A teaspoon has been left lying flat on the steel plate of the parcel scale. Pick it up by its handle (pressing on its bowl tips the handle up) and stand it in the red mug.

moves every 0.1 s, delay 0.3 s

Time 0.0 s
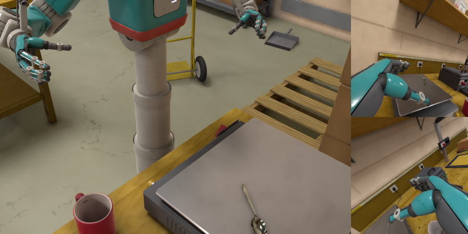C538 R454578387597511477477500403064t510492581i514569582m503570583r492570580l481569568e429590463 L547601462446528421428534561063t510508581i514431582m503430583r492430580l481431568e541579547

hold
Rm500499500
Ri499500500m500487499r500493501l500499501
Ri497500500m500471490r500472496l501484505
Ri496500500m501464475r501461481l504464497
Rm502474472r502467465l505460478
Rm501489480r502485469l503476470
Rl501493478
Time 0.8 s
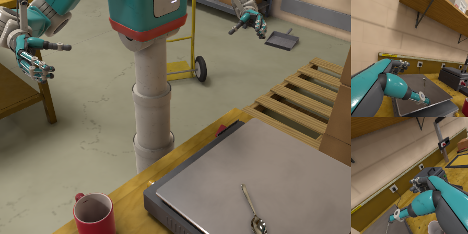C538 R454578387597511477477500403056t510492581i512569582m502547577r492550579l482558572e429590463 L547601462446528421428534561063t510508581i514431582m503430583r492430580l481431568e541579547

Rm500499496l500500490
Rt500501500i500499500m500500497
R505502500497498503500t500514501i500488501l500501497
R513504499492496509500t500514501i500488501
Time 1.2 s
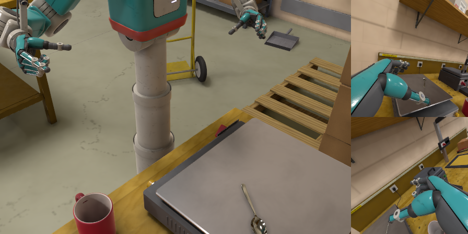C538 R454578387597511477477500403047t510492581i510569582m504529551r494526544l486525542e429590463 L547601462446528421428534561063t510508581i514431582m503430583r492430580l481431568e541579547

R518506498489494512500t500513500i500490500
R520507498488493513500t500509500i500491500
R520507498488493513500t500508500i500491500
R520507498488494513500t500501500i500497500
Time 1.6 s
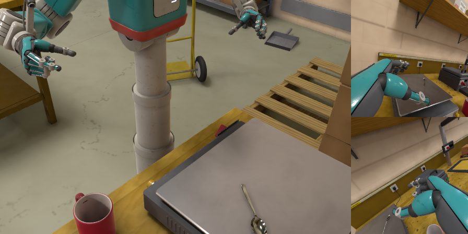C538 R457579387596518480481491402029t510504582i510557583m504529549r494526544l486526539e429591462 L547601462446528421428534561063t510508581i514431582m503430583r492430580l481431568e541579547

R519507499488494513500t501515497i502484496m500500498r500500498l500500499 L499499501
R519506499488493513500t500502499i500497499m500500499r500500499l501500500
R520506499489493513500t501513497i502486496
R520507499489493513500t499496501i499506501m500500501r500500501l500500501
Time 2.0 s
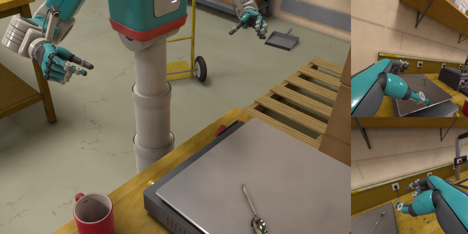C538 R466583386593533484494471404018t510512582i510550583m504529549r494526544l486526539e432594459 L547601462446528421428534561063t510508581i514431582m503430583r492430580l481431568e541579547

R520507499488493513500
R520507499488493513500
R520507499488494513500
R519506499488494513500
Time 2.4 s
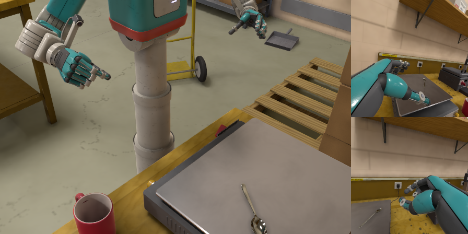C538 R475586385587548487511456411007t510519581i511542582m504529549r494526543l486526539e433595455 L547601462446528421428534561063t510508581i514431582m503430583r492430580l481431568e541579547

R519506499488493513500
R520507499489493512500
R520507499489494512500
R520507500488494513500
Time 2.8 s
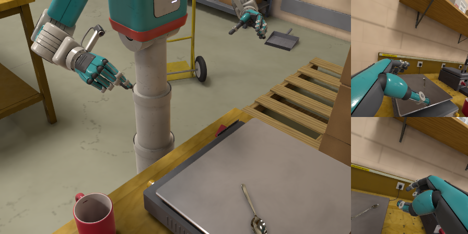C538 R484590384575564485532444424014t510515582i510548582m504529549r494526544l486526539e434595449 L547601462446528421428534561063t510508581i514431582m503430583r492430580l481431568e541579547

R520507500488493513500
R520507500488493513500
R520507500488494513500
R519507500488494513500
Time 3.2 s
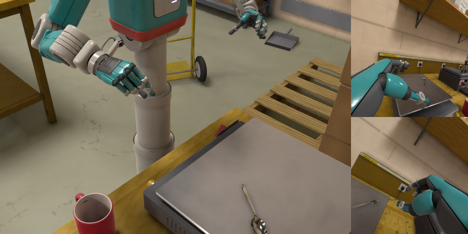C538 R492593383565573480547440435014t510515582i510548582m504529549r494526544l486526539e435596445 L547601462446528421428534561063t510508581i514431582m503430583r492430580l481431568e541579547

R519507500489493513500
R520507500489493513500
R520507499488493513500
R520507500488493513500
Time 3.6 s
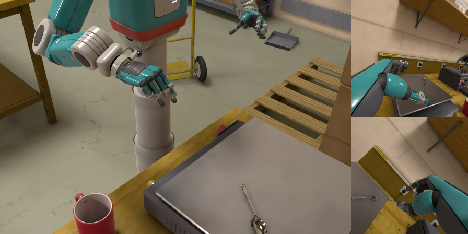C538 R501597383552581473565441451014t510515582i510548582m504529549r494526544l486526539e438596439 L547601462446528421428534561063t510508581i514431582m503430583r492430580l481431568e541579547

R520507500488494513500
R520507500488494512500
R520508500488493512500
R520508500489493513500
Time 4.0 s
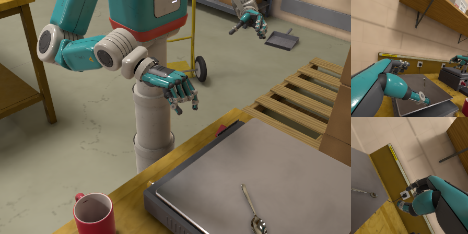C538 R509600382539584463580449468014t510515582i510548582m504529549r494526544l486526539e442596433 L547601462446528421428534561063t510508581i514431582m503430583r492430580l481431568e541579547

R519508500489494513500
R519508500488494513500
R520507500488493513500 L499500501
R520508500488493513500
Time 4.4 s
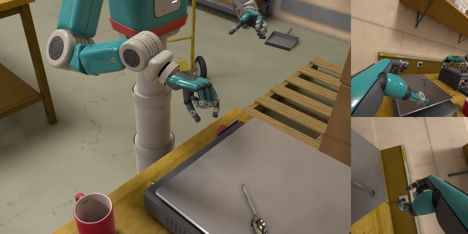C538 R518604381527583452591461485014t510515582i510548582m504529549r494526544l486526539e449596427 L547601462446528421428534561063t510508581i514431582m503430583r492430580l481431568e541579547

R520508500488493512500
R519508500489493512500
R519508500489494513500
R519508500488494513500
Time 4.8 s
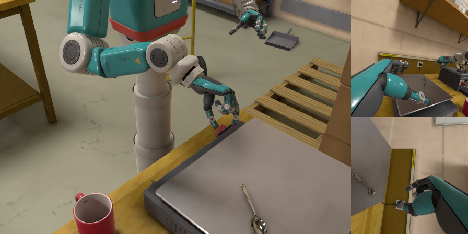C538 R527608380517578439598479499014t510515582i510548582m504529549r494526544l486526539e457596424 L547601462446528421428534561063t510508581i514431582m503430583r492430580l481431568e541579547

R514506501491495509500
R505502501496497504500
hold
hold
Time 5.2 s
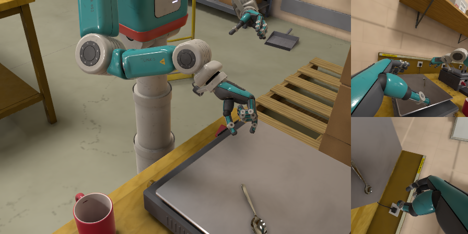C538 R535611379509569428599498511014t510515582i510548582m504529549r494526544l486526539e465595421 L547601462446528421428534561063t510508581i514431582m503430583r492430580l481431568e541579547

hold
hold
hold
hold
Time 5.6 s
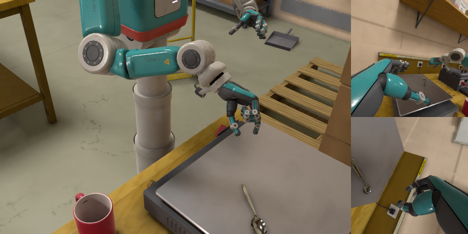C538 R536611379509568427599500512014t510515582i510548582m504529549r494526544l486526539e467594421 L547601462446528421428534561063t510508581i514431582m503430583r492430580l481431568e541579547

R498500501
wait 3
R499501500 L499502501
R499507500e501507498 L499508501e504506499
R498516501e500515496 L499515500e506513499
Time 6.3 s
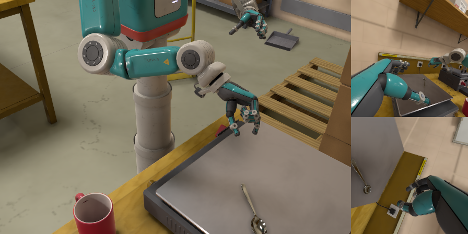C538 R536611379509568427599500512014t510515582i510548582m504529549r494526544l486526539e467595421 L547601462446528421428534561063t510508581i514431582m503430583r492430580l481431568e541579547

R498523500e499519496 L498522500e506519498
R499525500e499519497 L498525500e505521497
R499524501e500519497 L499524501e504520498
R498521501e500519497 L499521501e504519499
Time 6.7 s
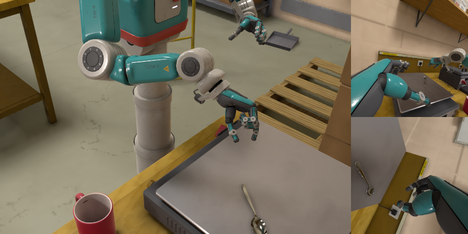C538 R536618379509568427599500512014t510515582i510548582m504529549r494526544l486526539e466600420 L547607462446528421428534561063t510508581i514431582m503430583r492430580l481431568e542584547

R498520501e500519497 L498520501e503519499
R499520500e501519497 L498519500e503519499
R499519500e501519497 L499519500e504519499
R499518500e500519496 L499519500e504518499
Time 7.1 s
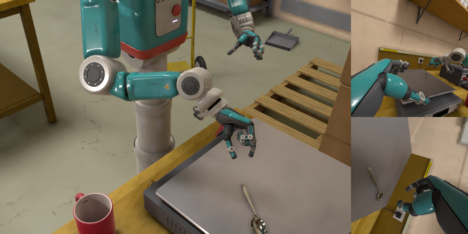C538 R536627379509568427599500512014t510515582i510548582m504529549r494526544l486526539e465606419 L547616462446528421428534561063t510508581i514431582m503430583r492430580l481431568e543590546

R499514501e500518495 L499515501e505516500
R499507501e500511495 L499507501e504509501
Le503502500
hold
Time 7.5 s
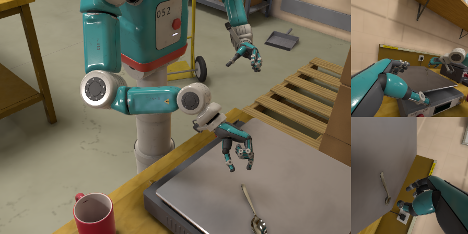C538 R536635379509568427599500512014t510515582i510548582m504529549r494526544l486526539e465614418 L547625462446528421428534561063t510508581i514431582m503430583r492430580l481431568e545598546

hold
hold
R504507491500501500500
R510514483
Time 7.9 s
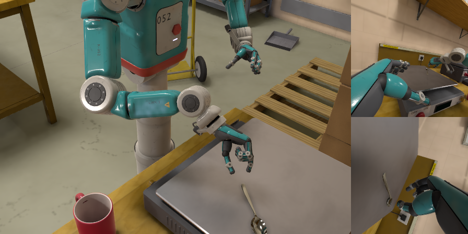C538 R536636379509568427599500512014t510515582i510548582m504529549r494526544l486526539e465617417 L547626462446528421428534561063t510508581i514431582m503430583r492430580l481431568e546600546

R511519483
R508522487
R503520492
R500516498
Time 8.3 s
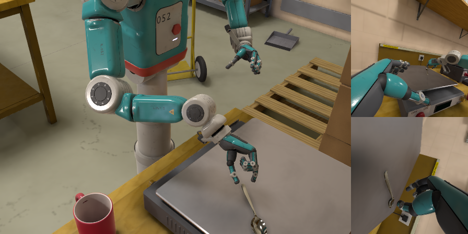C538 R539641374508568427599500511014t510515582i510548582m504529549r494526544l486526539e470616416 L547626462446528421428534561063t510508581i514431582m503430583r492430580l481431568e546600546

R499511500
R499507500
R499503500
hold
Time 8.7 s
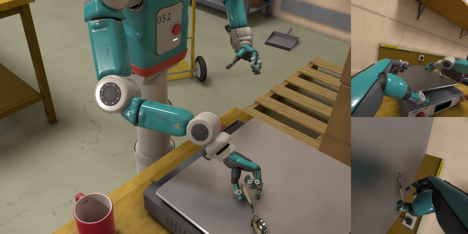C538 R541648372508568427599500511014t510515582i510548582m504529549r494526544l486526539e472617417 L547626462446528421428534561063t510508581i514431582m503430583r492430580l481431568e546600546

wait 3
R498501501t501506500i500496500
R498503502
Rt500506500i500496500
Rt501505500i501495500
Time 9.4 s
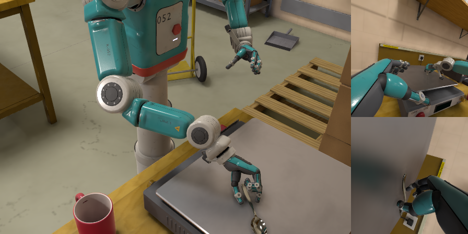C538 R541650372508568427599500511014t510515582i510547582m504529549r494526544l486526539e473617418 L547626462446528421428534561063t510508581i514431582m503430583r492430580l481431568e546600546

Rt501505500
Rt501505500i501494500
Rt501506500i501493500
Rt501506500i501492500
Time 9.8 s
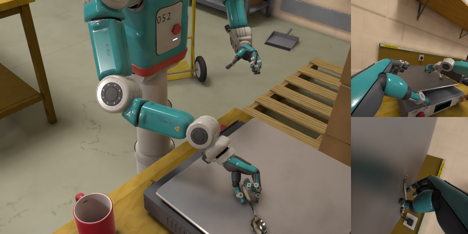C538 R541650372508568427599500511006t509521582i510545583m504529549r494526544l486526539e473617418 L547626462446528421428534561063t510508581i514431582m503430583r492430580l481431568e546600546

Ri501491499
Ri501489498
Rt500504499i501491498r500500499l500500499
Rm500500499
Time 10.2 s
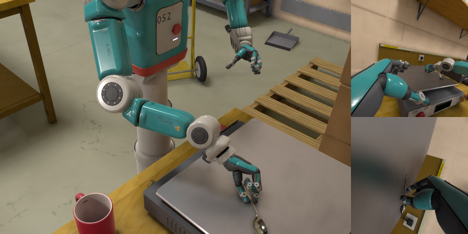C538 R541650372509568427599500511000t510527583i510543584m504529549r494526544l486526539e473617418 L547626462446528421428534561063t510508581i514431582m503430583r492430580l481431568e546600546

Rt501505499
Rr500500499l500500499
R497501500i501492498m500500499
R497498499t500503499i502491498
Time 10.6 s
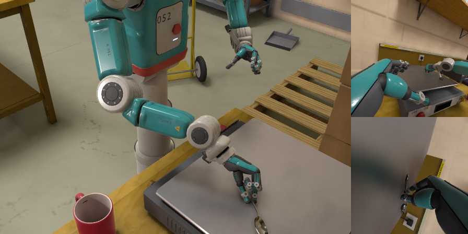C538 R541650372509568427599500511000t510529582i510541584m504529549r494526543l486526539e473617418 L547626462446528421428534561063t510508581i514431582m503430583r492430580l481431568e546600546

R497493498501501501500
R498485497i501494498
R499479496
R500474493t501505499i500496499
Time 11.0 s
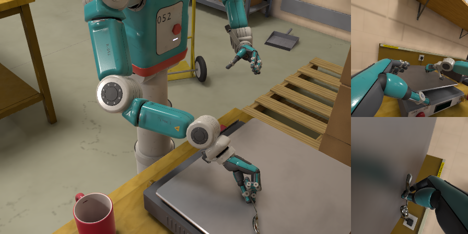C538 R541650372508568427599500511000t510530582i510538584m504529547r494526542l486526538e473617418 L547626462446528421428534561063t510508581i514431582m503430583r492430580l481431568e546600546

R500471489t500504499i500497499
R500471486t501504499
R500473484
R501477485t501506498
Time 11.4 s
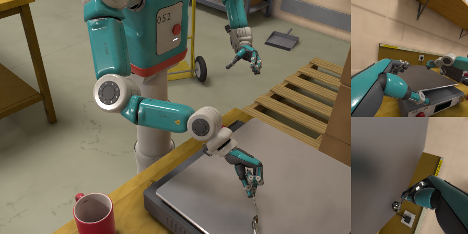C538 R541642370507569428599501511000t510530582i511535583m504529547r494526542l486526538e472615415 L547626462446528421428534561063t510508581i514431582m503430583r492430580l481431568e546600546

R501482487
R499489493
hold
hold
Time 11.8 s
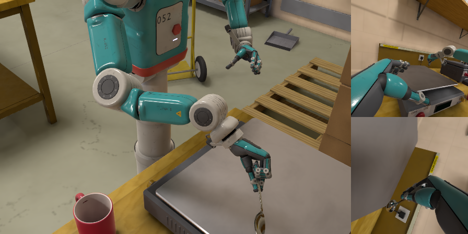C538 R541631363507569428599501511000t510529583i511536583m504529547r494526542l486526538e474609410 L547626462446528421428534561063t510508581i514431582m503430583r492430580l481431568e546600546

hold
hold
R486498502504504498500
R473496504508508496500
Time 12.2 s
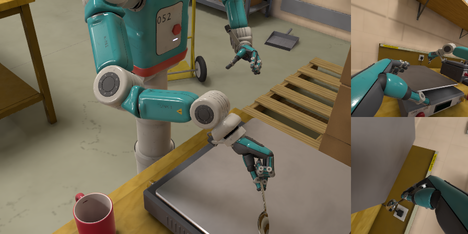C538 R541628361507569428599501511000t511530582i511536583m504529547r494526542l486526538e475607409 L547626462446528421428534561063t510508581i514431582m503430583r492430580l481431568e545600546

R463494507510511494500t500505499
R459494507512513493500
R457494507512513493500
R457495507512513494500i501494498
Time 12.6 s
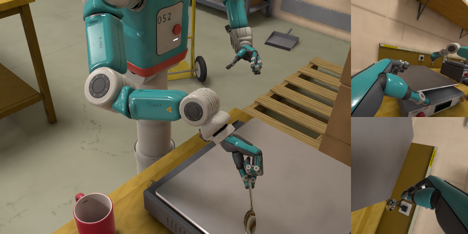C538 R532627363504575434600495500000t511530583i511536583m504529547r494526542l486526538e466609409 L547626462446528421428534561063t510508581i514431582m503430583r492430580l481431568e545600546

R457495506513514494500
R457495506513514494500t500502499i501496499
R457495507512513494500 L499500501
R457496507512513493500t500506498i501494498e467493513
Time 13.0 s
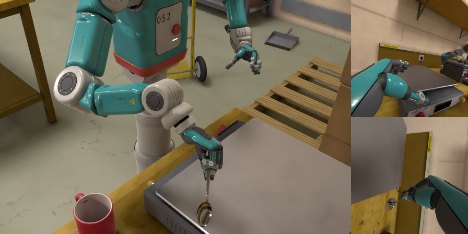C538 R516625366501584446598488482000t510529583i511536583m504529547r494526542l486526538e454609410 L547626462446528421428534561063t510508581i514431582m503430583r492430580l481431568e546600546

R457496507512513493500
R457496507512514494500
R457496507512514494500
R457497507513513494500
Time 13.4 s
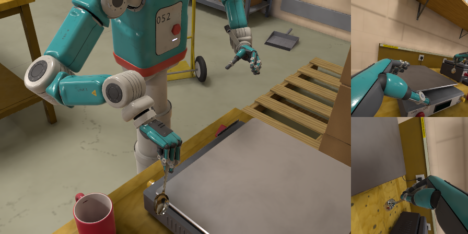C538 R498624369501593463590483460000t510529583i511535583m504529547r494526542l486526538e439606415 L547626462446528421428534561063t510508581i514431582m503430583r492430580l481431568e546600546

R457499507512513494500
R459500506511513494500
R466500505510511495500
R475500504507508497500
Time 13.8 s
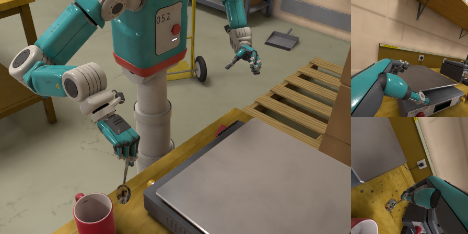C538 R480623372504598480579485441000t510529583i511535583m504529547r494526542l486526538e429605424 L547626462446528421428534561063t510508581i514431582m503430583r492430580l481431568e546600546

R486500503504504498500
hold
hold
hold
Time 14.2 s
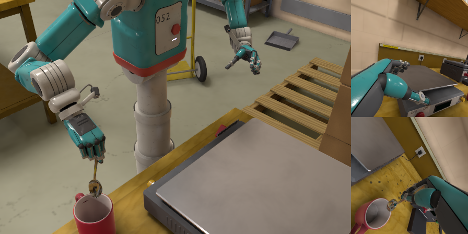C538 R467623374509599492569488428000t510529583i511535583m504529547r494526542l486526538e425607432 L547626462446528421428534561063t510508581i514431582m503430583r492430580l481431568e546600546

hold
hold
R500499502
hold
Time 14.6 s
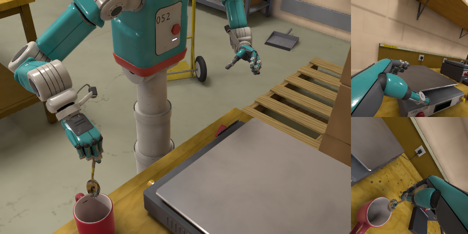C538 R467623374510599493568488428000t510529583i511535583m504529547r494526542l486526538e425607432 L547626462446528421428534561063t510508581i514431582m503430583r492430580l481431568e546600546

hold
R500500501
hold
R500501501
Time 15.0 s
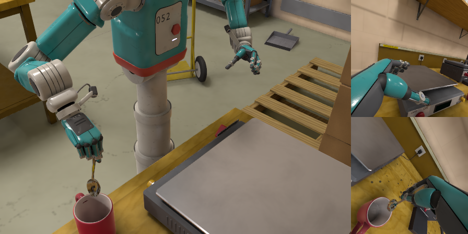C538 R467623375510599492568488428000t510529583i511535583m504529547r494526542l486526538e425607432 L547626462446528421428534561063t510508581i514431582m503430583r492430580l481431568e546600546

R498510502
R496521503
R496530502
R497535500
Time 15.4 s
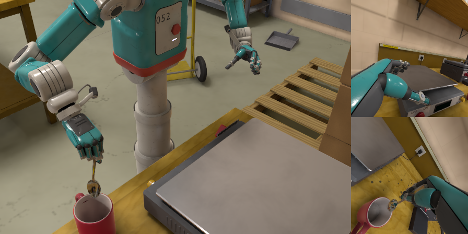C538 R467624375510599492568488428000t510529583i511535583m504529547r494526542l486526538e425607432 L547626462446528421428534561063t510508581i514431582m503430583r492430580l481431568e546600546

R497537499
R497536498
R496532498
R496526498
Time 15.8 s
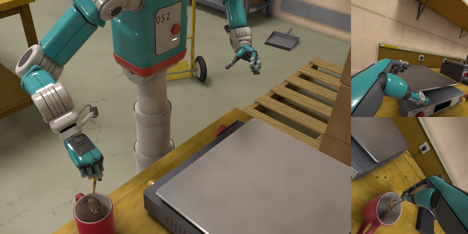C538 R466638375510599493568488428000t510529583i511535583m504529547r494526542l486526538e426611436 L547626462446528421428534561063t510508581i514431582m503430583r492430580l481431568e546600546

R497520499
R498514499
R498509500
R499506500t500505499i500495499
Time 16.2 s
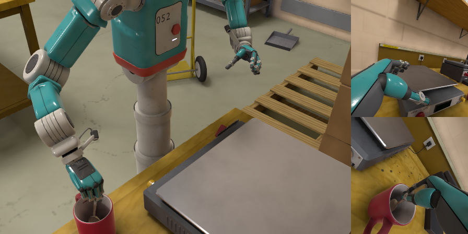C538 R464651373510599493568488428000t510529583i511535583m504529547r494526542l486526538e429614437 L547626462446528421428534561063t510508581i514431582m503430583r492430580l481431568e546600546

Rt500501500i500499500
Rt500492500i499506500m500500501r500500501l500500501
Rt500489499i499511499
Rt500487499i499511499m500500502
